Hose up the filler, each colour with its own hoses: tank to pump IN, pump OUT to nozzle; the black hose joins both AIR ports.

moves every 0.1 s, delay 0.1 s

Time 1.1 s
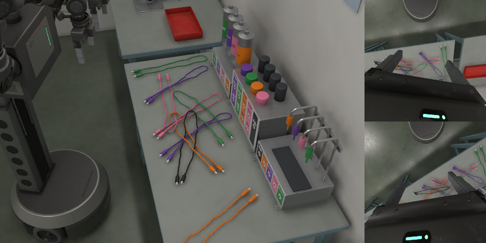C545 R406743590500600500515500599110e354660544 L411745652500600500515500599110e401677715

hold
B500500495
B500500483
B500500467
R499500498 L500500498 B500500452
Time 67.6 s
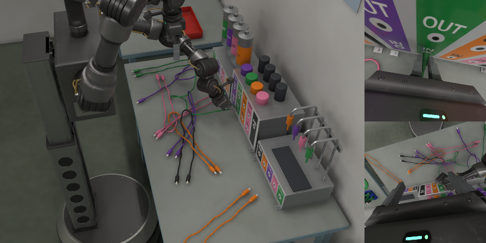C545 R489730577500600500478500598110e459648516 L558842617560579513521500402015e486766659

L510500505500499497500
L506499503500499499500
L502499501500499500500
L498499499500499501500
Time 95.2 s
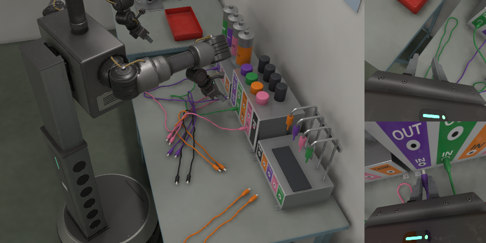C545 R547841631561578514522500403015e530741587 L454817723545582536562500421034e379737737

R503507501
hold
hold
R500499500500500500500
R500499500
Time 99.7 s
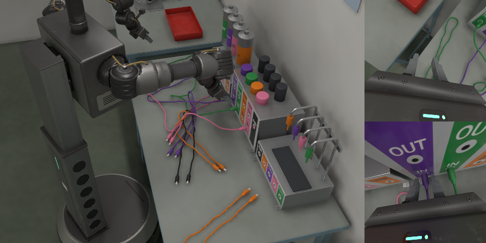C545 R553841632561578514522500403030e533747580 L454817723545582536562500421034e379737737

R492476453500495501500 L500499499
R498480442500493501500
R503485435499493501500e517484430
R503488433499493501500e512487421
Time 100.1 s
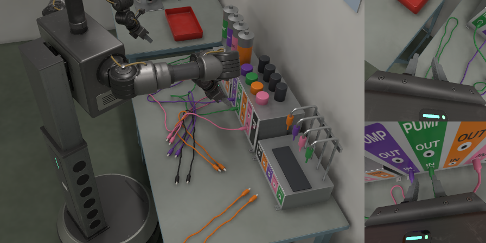C545 R550831613559578519530501405034e541738557 L454817723545582536562500421034e379737737

R503490434500492501500e505491407
R503492434500492501500e496497396
R502495433500492501500e482504388
R502496432499493501500e468510386
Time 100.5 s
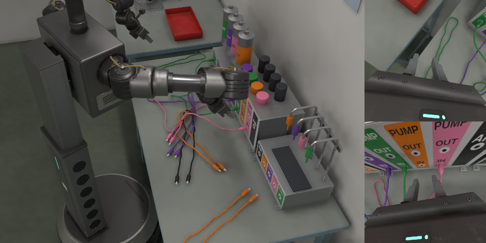C545 R552827587556579525540500408034e540737518 L454817723545582536562500421034e379737737

R503498433499492501500e453512390
R504498433500492501500e441509398
R503501434500492501500
R503500434500492500500
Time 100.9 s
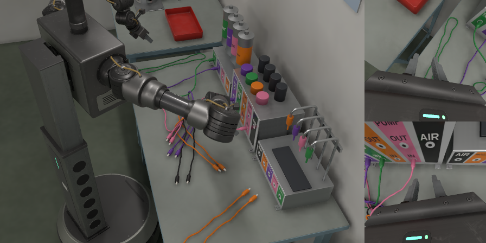C545 R552827563552581529548500412034e525740486 L454817723545582536562500421034e379737737

R503503433499492500500
R503505433499492501500
R503507433499492501500e442504464
R503508433500492501500
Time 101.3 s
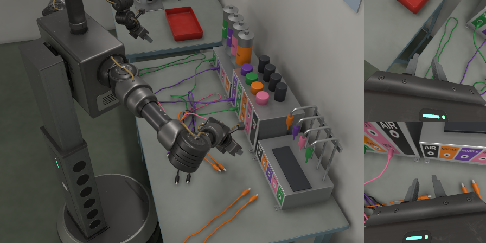C545 R554827536548581534557500418034e499741461 L454817723545582536562500421034e379737737

R502510434500492501500
R502512436499493501500
R502519449499494500500
R501527464499496500500e496506499
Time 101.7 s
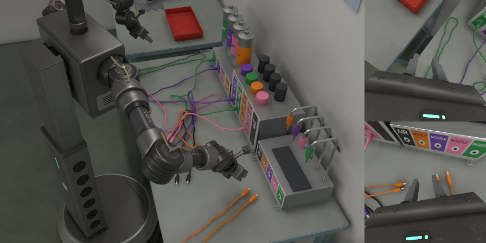C545 R555832507542582539566501425034e481741451 L454817723545582536562500421034e379737737

R501526482e504508502
R501520493
R500511499
hold
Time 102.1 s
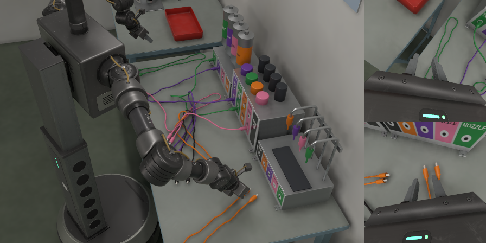C545 R555841500541582539568500427034e483743452 L454817723545582536562500421034e379737737

R499500500500500500500
hold
R500500500
R501502501500500500496
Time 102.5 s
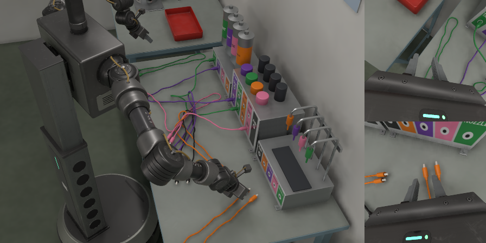C545 R555842500541582539568500427034e483743452 L454817723545582536562500421034e379737737

R502505503
R505511506
R508517509500501500500e524500511
R510520511e533497516
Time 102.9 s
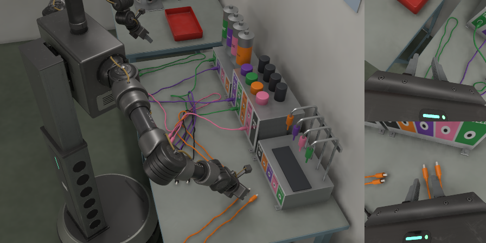C545 R556845502541582539568500427030e488744455 L454817723545582536562500421034e379737737

R510519510e534496518
R508516508e527499516
R505510505e520499512
R502505502500501499500
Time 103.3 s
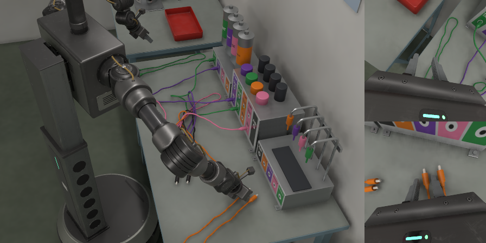C545 R560852505541582539568501427030e500743461 L454817723545582536562500421034e379737737

R500503500 L499500500
hold
hold
R500500501500500500470
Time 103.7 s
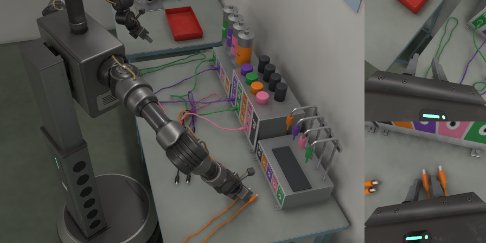C545 R560853506542582539567500426030e501743462 L454817723545582536562500421034e379737737

hold
hold
hold
hold
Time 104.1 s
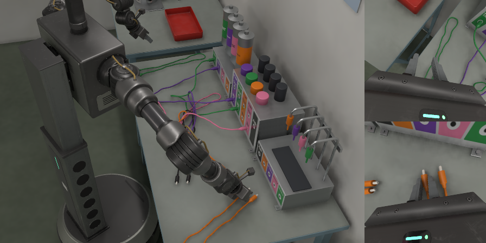C545 R560853506542582539567500426015e501743462 L454817723545582536562500421034e379737737

hold
R500491500
R500482502e488493491
R498469511500501500500e485488489
R495462524500502500500
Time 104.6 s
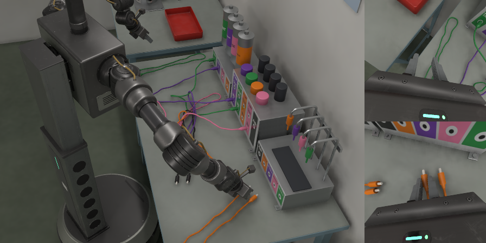C545 R560847507543582539567500426015e497740459 L454817723545582536562500421034e379737737

R492464542500504500500
R489471557500505500500
R488478565500506500500
R488481566500506500500
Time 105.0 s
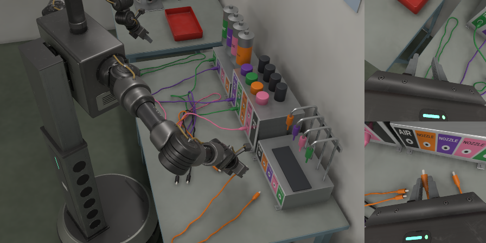C545 R556834528545582535562500421015e498739460 L454817723545582536562500421034e379737737

R488484565500506500500 L501500500
R487486566500507500500
R487490567500507501500
R487493568500507501500
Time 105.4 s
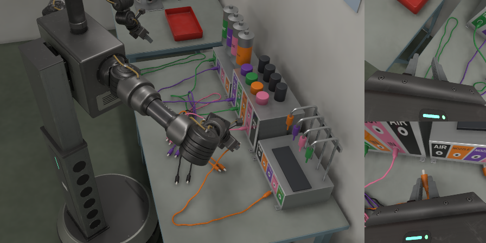C545 R551829554548582531554500416015e516742474 L454817723545582536562500421034e379737737

R487496569500507500500e561504584
R487497570500507500500e559497603
R488498568499507500500e550491617
R488499568499507500500e534487625
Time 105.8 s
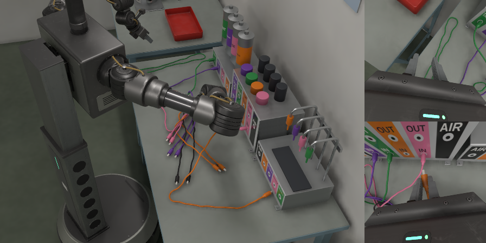C545 R546827582550582527547501412015e538742512 L454817723545582536562500421034e379737737

R487500567499508500500e517486625
R487501567500508500500e503486616 L499500500
R487501568500508500500e489484608
R487501567500507500500e481488593
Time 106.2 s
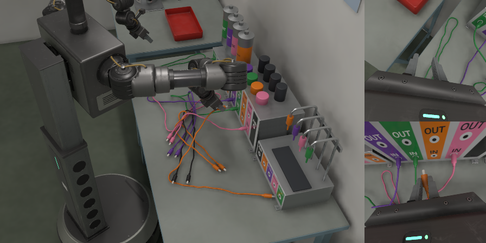C545 R542828605553582522539500408015e542738548 L454817723545582536562500421034e379737737

R487501568500507500500e476499578
R486502568500507500500e473509567
R486504567500507500500
R489505565500506500500
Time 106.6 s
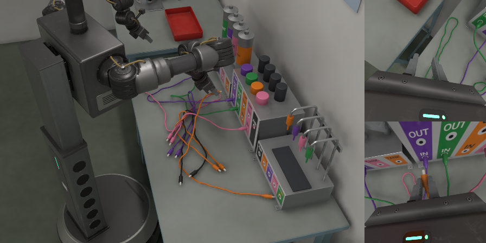C545 R537828633555582517530500405015e533737581 L454817723545582536562500421034e379737737

R499513556501505500500
R510522544501504500500
R517528526
R519528511
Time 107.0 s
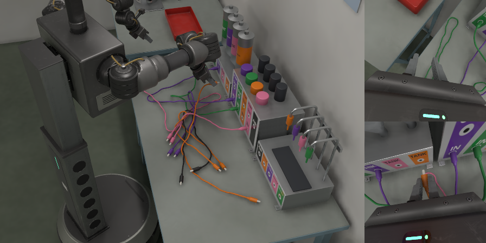C545 R538836655556582512523499403015e521746600 L454817723545582536562500421034e379737737

R515521503
R509513500
R503506500
hold
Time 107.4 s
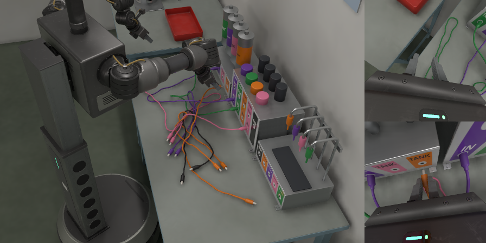C545 R542842655556582513523500403015e521750600 L454817723545582536562500421034e379737737

hold
R501500500
hold
hold
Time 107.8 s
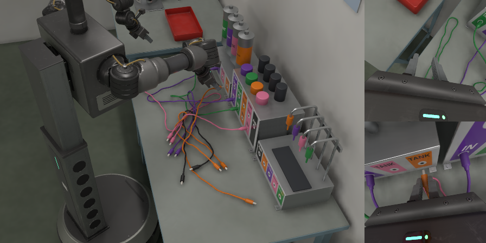C545 R542843655556582513523500403015e521750599 L454817723545582536562500421034e379737737

hold
hold
hold
R504499501
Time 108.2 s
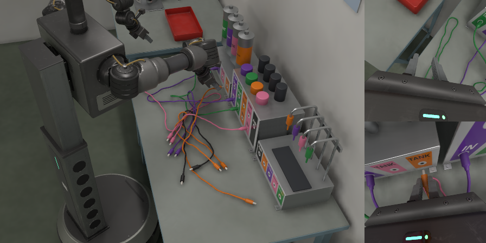C545 R542843655556582513523500403015e521750599 L454817723545582536562500421034e379737737

R507499501
R509499501
R509500502
R509500502
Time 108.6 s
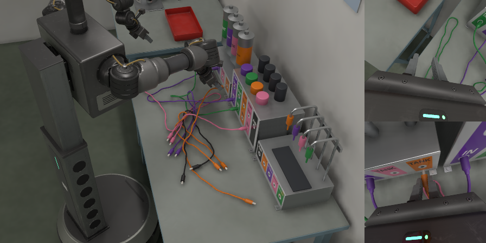C545 R545843656556582513523500403015e521750599 L454817723545582536562500421034e379737737

R509500502
R510500501
R511499501
R511499500
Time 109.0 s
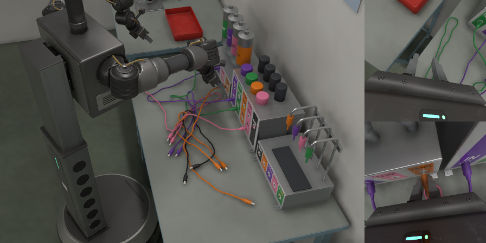C545 R547843656555583513524500403015e521750599 L454817723545582536562500421034e379737737

hold
hold
hold
R512500499501501497500
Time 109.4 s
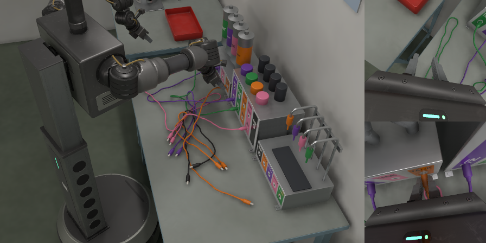C545 R548843657554583513524500403015e522750598 L454817723545582536562500421034e379737737

R516500499501501496500
R520500499
R523500500501502495500 L503501500
hold
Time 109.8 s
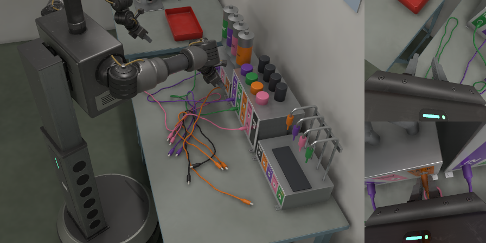C545 R549843657555582514525500403015e522750598 L453817723546581536562500421034e379737737

hold
R513500499
R508499499500502498500
R503500499500501499500
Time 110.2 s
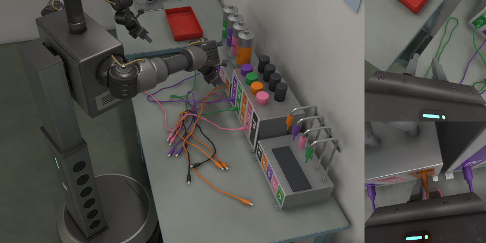C545 R549843657556582514524500403015e522750598 L453817723546582536562500421034e379737737

R498500500500501500500e497496505
R497500500e498497503
L499499500
hold
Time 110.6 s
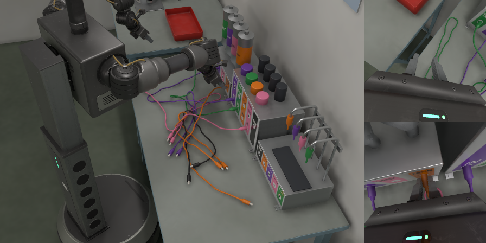C545 R549843657556582514523500403015e521749599 L455817723545582536562500421034e380737737

hold
hold
hold
R500499500500500500500
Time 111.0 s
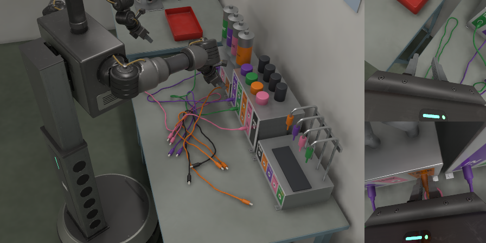C545 R549843657556582513523500403015e521750599 L454817723545582536562500421034e379737737

hold
hold
hold
R499499500
R499499500500500500515
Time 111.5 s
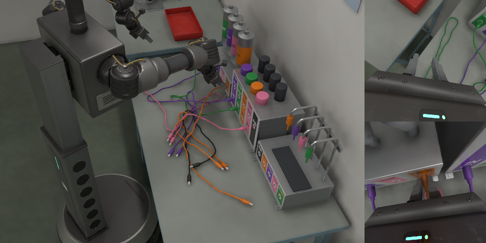C545 R549843657556582513523500403015e521750599 L454817723545582536562500421034e379737737

hold
hold
hold
R498498499
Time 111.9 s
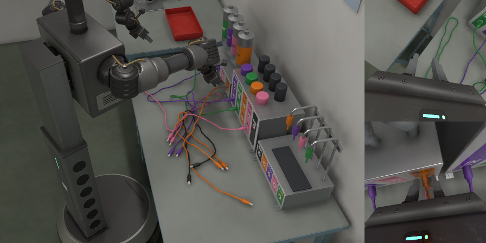C545 R549842657556582513523500403030e521750599 L454817723545582536562500421034e379737737

R494492498
R488484491499501502500
R479476478499502505500
R474474463498504507504e518474480
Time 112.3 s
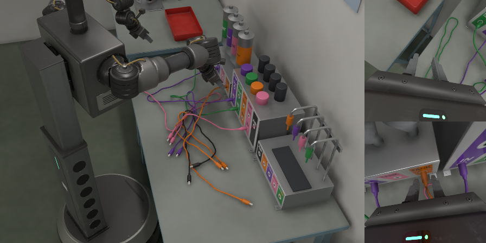C545 R546838655555583513522500403030e522747598 L454817723545582536562500421034e379737737

R473478450498506510500e519468476
R475482441498508512500e518462473
R477485436497508512500e519467466
R482487434497509511500e518469462
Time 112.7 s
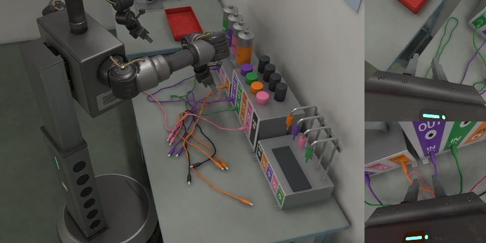C545 R535830635544589507515501401034e529735589 L454817723545582536562500421034e379737737

R489491432498509509500e518475457
R497493430499510507500e518482451
R505497430499510504500e518491445
R512499431499510502500e515496443 L500500499
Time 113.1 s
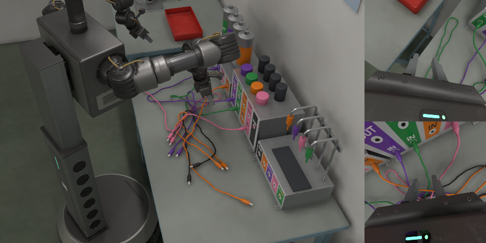C545 R532826605534594501501500400034e538725567 L454817723545582536562500421034e379737737

R515500431499510500500e512497441
R515500432500510500500
R515500433500510499500
R515500433499510499500
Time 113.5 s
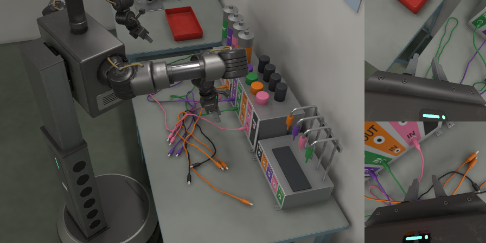C545 R538826578534594496487500401034e542725541 L454817723545582536562500421034e379737737

R515500433499510499500
R515500433499510500500
R515500433499509500500
R514501433499509499500
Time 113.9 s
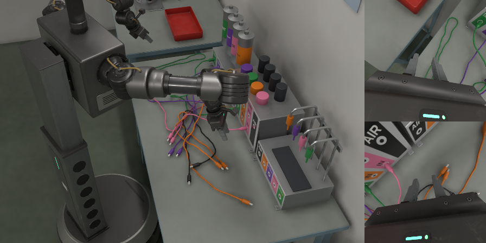C545 R544826554534594491475499403034e539726518 L454817723545582536562500421034e379737737

R514502433499510496500
R513505433498510494500
R511508433496510491500e463526442
R509510434495509488500
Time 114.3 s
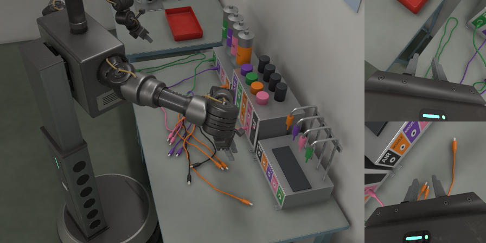C545 R549827527537592485463500407034e527732488 L454817723545582536562500421034e379737737

R508512433493509486500
R507517442493508486500
R504525458494506489500
R503527474496504493500
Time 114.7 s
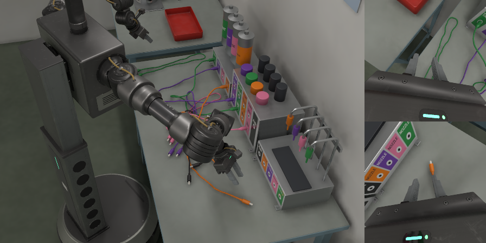C545 R552835501551581471451499413034e512741470 L454817723545582536562500421034e379737737

R502522489
R501514497
hold
R499502501
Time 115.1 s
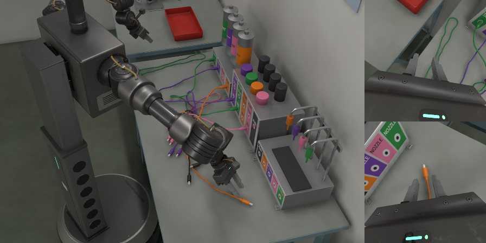C545 R553841498552579469450499414034e512742471 L454817723545582536562500421034e379737737

hold
R500500501
hold
hold
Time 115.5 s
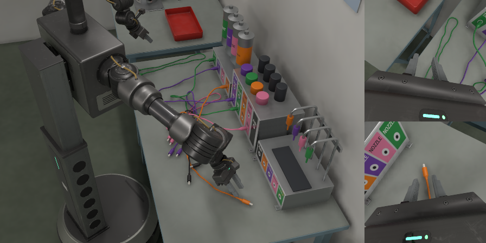C545 R552842498553579469450499414034e513742471 L454817723545582536562500421034e379737737

R502502499500500499497
R504506498
R508511496500499499500
R510515494
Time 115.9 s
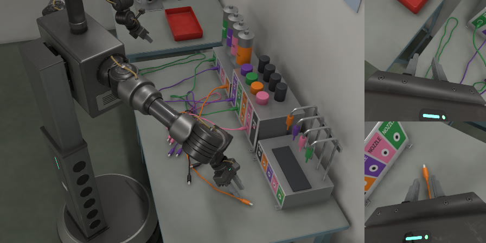C545 R554844497553579469450500413031e513742472 L454817723545582536562500421034e379737737

R511517493
R511516494e502504501
R510514495
R507511495
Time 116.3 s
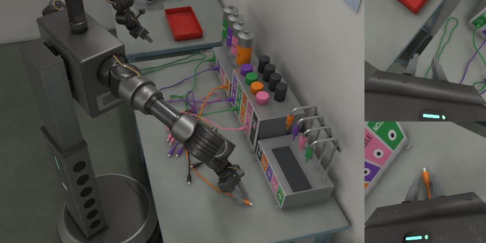C545 R558850494554579469450500413031e514744473 L454817723545582536562500421034e379737737

R506507498
R503504498
R501502499
hold
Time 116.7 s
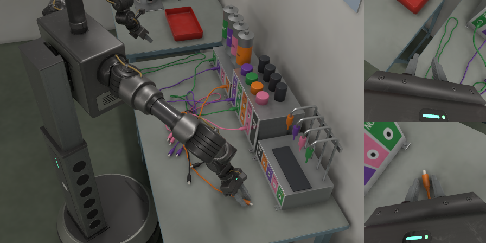C545 R560853494554579469450500413031e515745474 L454817723545582536562500421034e379737737

hold
R500500500500500500469
hold
hold
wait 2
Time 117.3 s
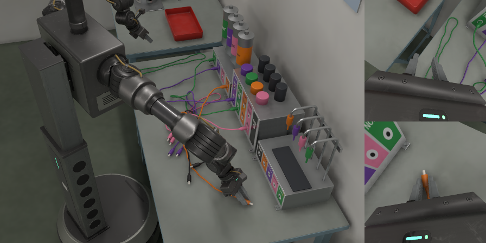C545 R560853494554579469451500413015e515745474 L454817723545582536562500421034e379737737

hold
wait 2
R500492500
R499482501500499500500
R497466505500496500500
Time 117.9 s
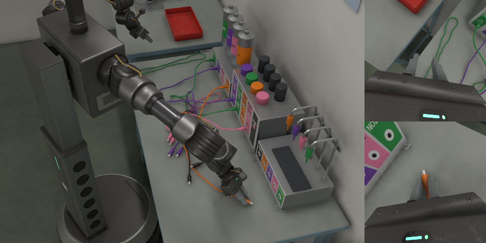C545 R560850494554579470451500413015e513744472 L454817723545582536562500421034e379737737

R494454512500491500500
R488447522500483500500
R484447532500475500500
R482450539500471501500
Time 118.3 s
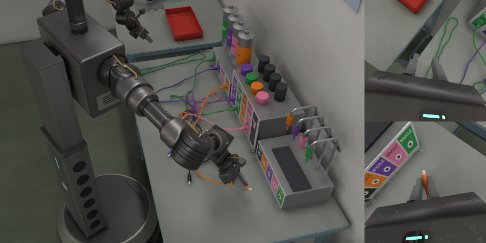C545 R556830502559579482471500404015e500739461 L454817723545582536562500421034e379737737

R482454543500470502500
R483461547500469505500
R485469549500469507500
R486477550499470509500
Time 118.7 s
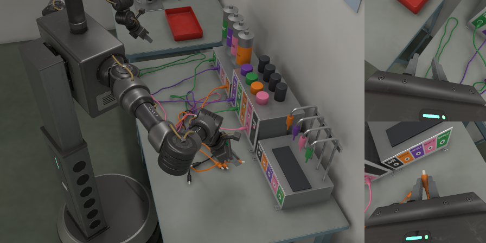C545 R549814520557582506512499401015e494737457 L454817723545582536562500421034e379737737

R486483552498472510500
R486487558497479511500
R486490560496488511500
R488494552497499508500
